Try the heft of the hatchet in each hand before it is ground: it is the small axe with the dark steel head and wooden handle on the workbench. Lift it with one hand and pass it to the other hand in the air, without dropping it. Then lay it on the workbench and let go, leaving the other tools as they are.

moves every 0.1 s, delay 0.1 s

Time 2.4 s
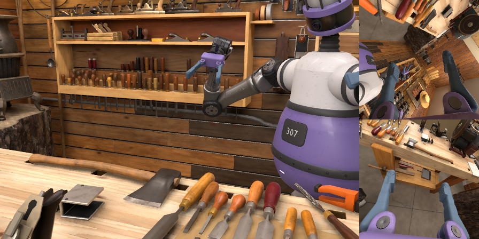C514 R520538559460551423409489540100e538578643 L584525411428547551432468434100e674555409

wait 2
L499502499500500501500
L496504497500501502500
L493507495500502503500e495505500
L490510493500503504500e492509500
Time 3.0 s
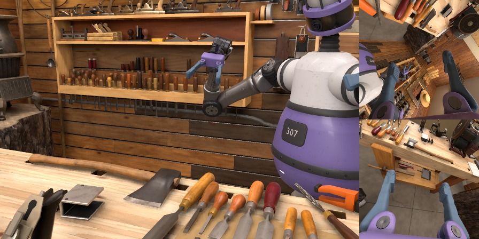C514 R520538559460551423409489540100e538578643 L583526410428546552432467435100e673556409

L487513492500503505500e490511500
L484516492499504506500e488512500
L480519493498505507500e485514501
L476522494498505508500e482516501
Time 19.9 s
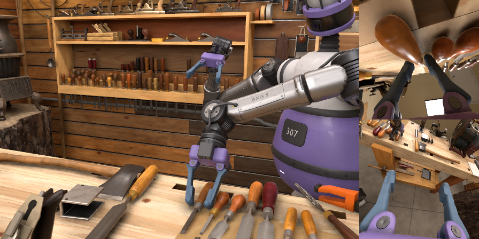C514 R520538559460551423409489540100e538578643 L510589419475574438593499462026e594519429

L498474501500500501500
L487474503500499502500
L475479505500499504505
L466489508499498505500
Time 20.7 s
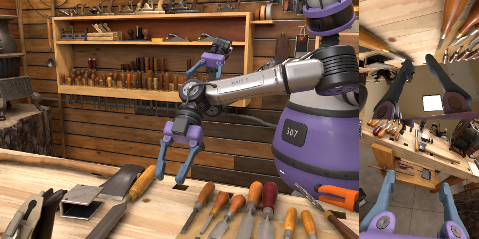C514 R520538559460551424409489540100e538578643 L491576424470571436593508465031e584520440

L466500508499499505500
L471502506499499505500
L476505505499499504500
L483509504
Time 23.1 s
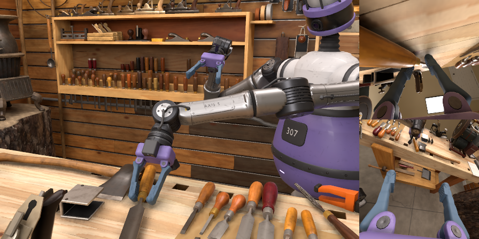C514 R520538559460551423409489540100e538578643 L478590425476572435594500465019e571539463

hold
L502499499
L505498498
L511496495500501499500
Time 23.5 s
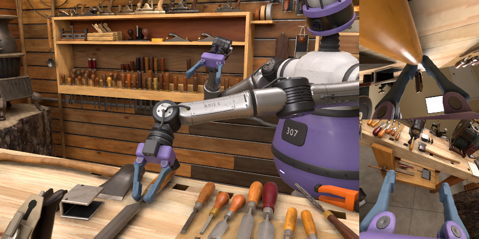C514 R520538559460551423409489540100e538578643 L478590425476572435594500465011e571538462

L515495494e512479470
Re500501497 L518496493501502500500e515479469
L520497493
L521500493502502499500
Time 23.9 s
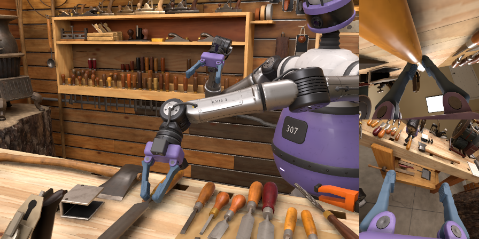C514 R520537559460550423409488540100e539578643 L484588423474571435593500463011e576530450

L520497493
L520499493501501499500
L518500494501502499500
L515502495
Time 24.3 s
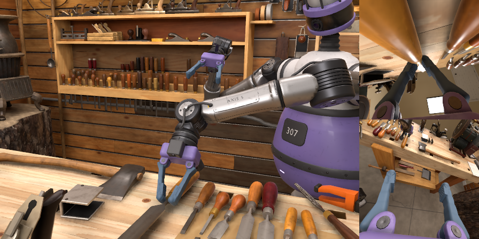C514 R520538559460551423409489540100e538578643 L493588419473572437592500461011e583526439

L512502495500501500500
L508502497500501500500
L505502498
L502502499
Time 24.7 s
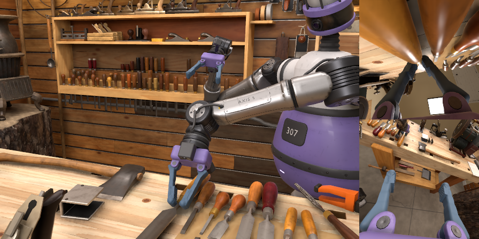C514 R520538559460551423409489540100e538578643 L499589417472573438591500459011e588524433

hold
hold
hold
L501501499500500500513
hold
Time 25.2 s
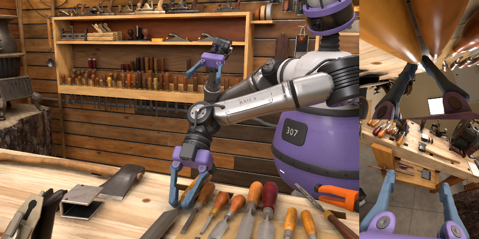C514 R520538559460551423409489540100e538578643 L499589417472573438591500459011e588524433

hold
hold
L499497501
L499493500
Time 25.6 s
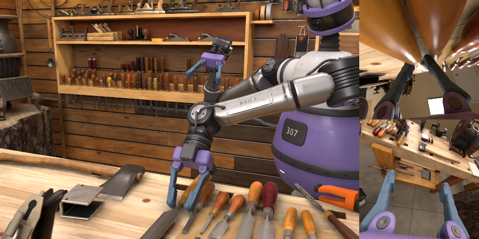C514 R520538559460551423409489540100e538578643 L499590417472573438591500459024e588524433

L500484500e502489501
L500474500
L497468507
L492469518499501501500
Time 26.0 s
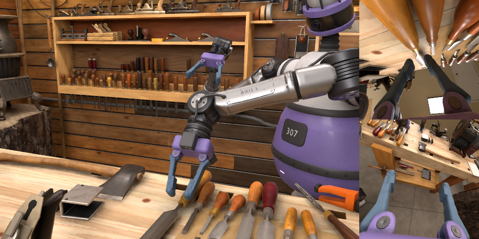C514 R520538559460551423409489540100e538578642 L499581417472573438591500459024e589520433

L486477530499502502540
L482488538499502503540
L481497542499502503540e482498526
L481500543499502502540
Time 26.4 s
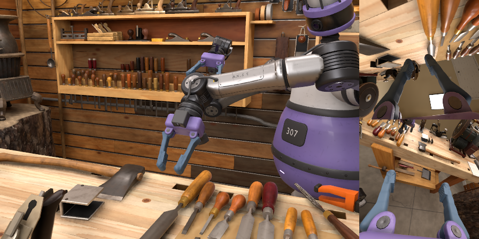C514 R520538559460551423409489540100e538578642 L493573431468571438590503457036e585516439

L480499543499502502540
L480499543499502503530
L480499542499502503500
L478501541499502503500
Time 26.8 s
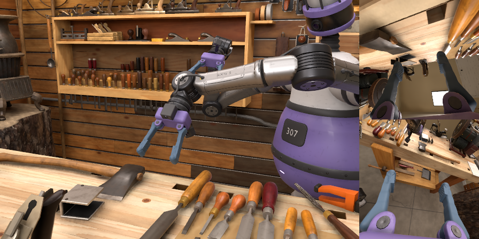C514 R520538559460551424409489540100e538578642 L484572450464569438589505454090e577518452

L476503536e484512541
L473507527499502502500
L475508518499502503500
L482507509
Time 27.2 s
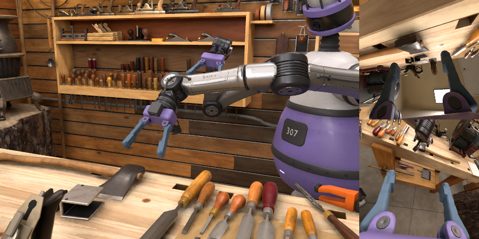C514 R520538559460551424409489540100e538578643 L473574465460567438588507452094e570524470

L490503504
L496501501
hold
hold
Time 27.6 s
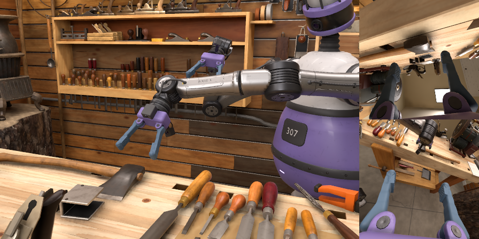C514 R520538559460551423409489540100e538578643 L469576466459567438587508452094e568530478

hold
L499504498
L497510496
L496517495
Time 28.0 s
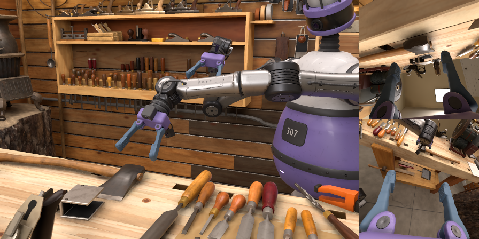C514 R520538559460551423409489540100e538578643 L469577466459567438587509452094e568530478

L496521495
L497521497
L499519498
L500514500
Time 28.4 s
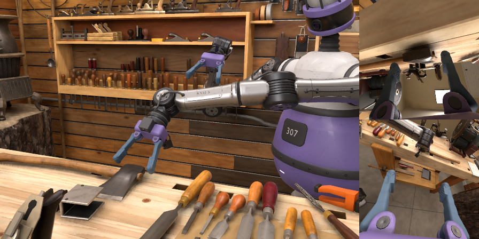C514 R520538559460551423409489540100e538578643 L467586464459567438587508452094e568537481

L499508500
hold
hold
hold
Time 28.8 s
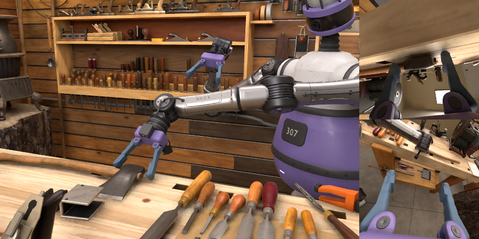C514 R520538559460551423409489540100e538578643 L467589464459567438587508452094e567540482

L501500499500500500460
L500500500500500500460
L500500500500500500460
L500500501500500500460
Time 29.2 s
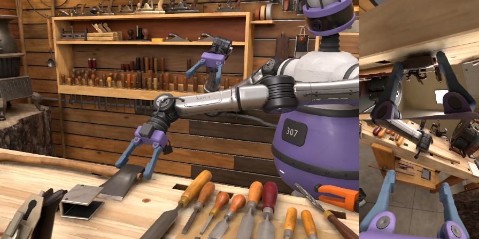C514 R520538559460551423409489540100e538578643 L467589464459567438587508452070e567539482

L500500501500500500490
L500500500500501500490
L501500500500501500490
L504500499
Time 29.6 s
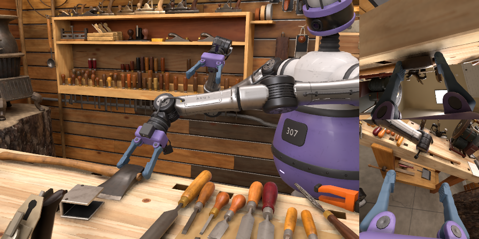C514 R520538559460551423409489540100e538578643 L468589464459567437587508452069e568539482

L509501496
L517501493501501501500e504479464
L523500491501500500490e509476462
L525500490501500500500e510478466
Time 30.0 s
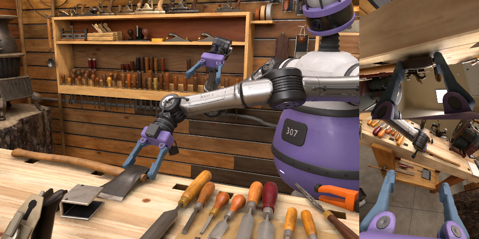C514 R520538559460550423409489540100e538578643 L473589462457566438586508450066e569534472

L525500491e511482470
L525500492501500500500
L524500492
L521500492
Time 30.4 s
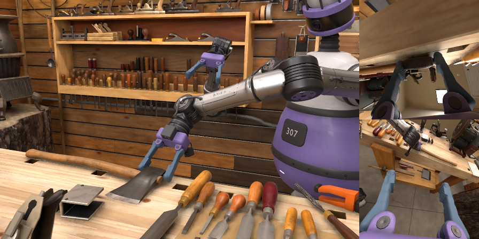C514 R520538559460550423409489540100e538578642 L484589459456566439585508448066e573525458

L516500494501500500500
L510500496
L506500498
hold
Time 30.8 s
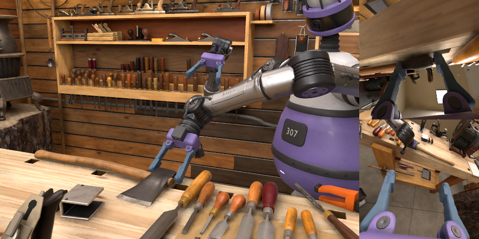C514 R520538559460551423409489540100e538578642 L490589457456567440585508448065e577522451

hold
hold
L500500500500499500519
hold
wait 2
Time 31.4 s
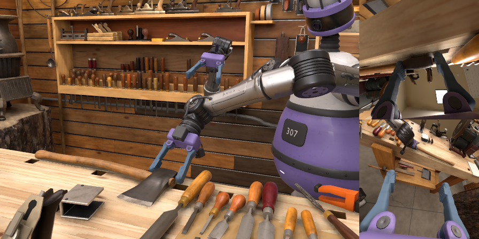C514 R520538559460551423409489540100e538578642 L490589457457567439585508448075e577522451

hold
hold
L500496500
L500489500
L500480500501499501500
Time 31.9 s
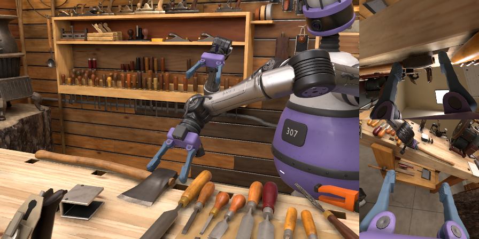C514 R520538559460551423409489540100e538578642 L490587457457567439585508449084e577522451

L500474500504497501500
L500476500507493502500
L501484500510490502500
L501492501513488503500
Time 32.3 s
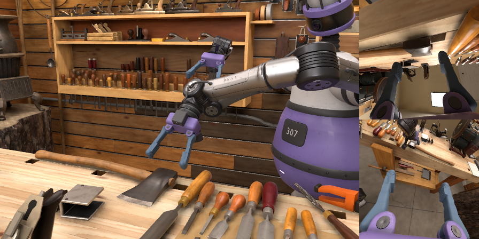C514 R520538559460551423409489540100e538578643 L490578457460570441589514456084e579517450

L500493501514487503500
L500493501513487503474e501498500
L500493501513488503500
L499493502513488503500
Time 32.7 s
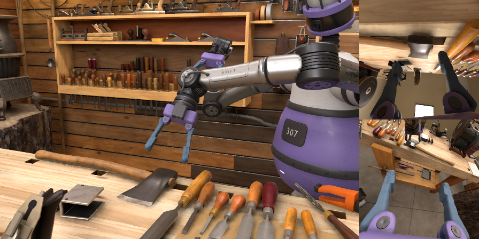C514 R520538559460551423409489540100e538578643 L490574457467580450594525478084e579517449

L499493501513487503500
L499493502513487503500
L499493502513488503500
L497494502513488503500
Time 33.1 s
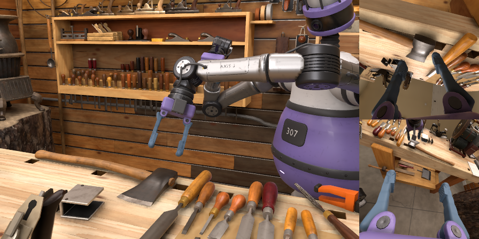C514 R520538559460551423409489540100e538578642 L490571458472588461595532502058e579518448

L495495502513487504500
L494497503513487504500
L493499502513488503500
L492500501513488503500
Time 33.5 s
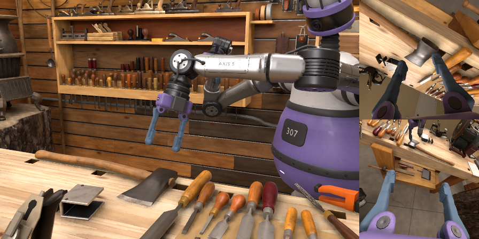C514 R520538559460551423409489540100e538578643 L488569459473593474590534527058e579519448

L492500500513488503500
L492500500514488503500
L491501500514487504500
L491501500513487504500
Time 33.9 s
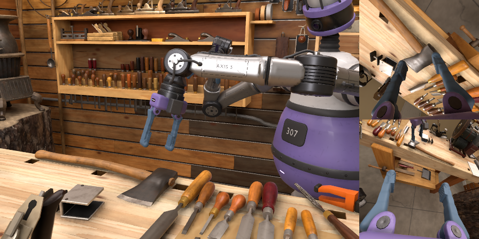C514 R520538559460551423409489540100e538578643 L484569459473596489581529550058e578523449

L492501500513488503500e499503501
L492501501513488503500
L492501500513488503500
L492501500513488503500
